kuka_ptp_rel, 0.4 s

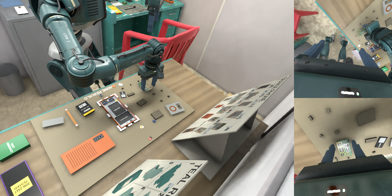R joints 67 45 -73 101 75 -93 94, 461 -202 38, -1 1 -100, -65 -76 0, 53. L joints 111 6 -86 83 -70 98 -101, 414 -48 273, 0 0 -100, 0 -100 0, 110. Torso joints 405. Base. Camera 543 -834 614, -9 69 -72, 96 25 12

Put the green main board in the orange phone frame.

R: PTP_REL {A1 -0.22, A2 -0.07, A3 -0.08, A4 -0.15, A5 -0.21, A6 0.24, A7 -0.08}
R: GRIP(52.3)
